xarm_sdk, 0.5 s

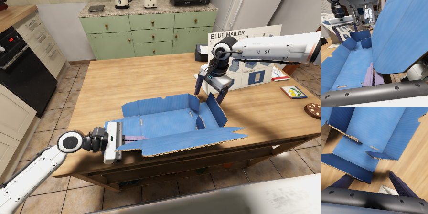R 519 -291 893, 0 -2 -100, 94 35 -1, 112. L 342 -9 893, 3 -90 -44, -100 -3 -1, 3. Base. Head -9 52. Camera 144 -11 1359, 62 -9 -78, -15 -99 0
right.set_servo_cartesian([518.9, -290.7, 893.1, -179.7, 1.1, 110.4])
right.set_gripper_position(744)
left.set_servo_cartesian([342.3, -9.2, 892.8, -178.8, -64.1, -89.5])
left.set_gripper_position(17)
base.move(0.0, 0.0, 0.0)
head.move(-8.7, 51.5)

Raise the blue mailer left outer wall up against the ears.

right.set_servo_cartesian([529.0, -247.2, 917.4, -176.5, 0.0, 120.2])
right.set_gripper_position(742)
left.set_servo_cartesian([341.2, -13.5, 890.8, -179.6, -64.6, -90.2])
left.set_gripper_position(0)
base.move(0.1, 0.0, 0.0)
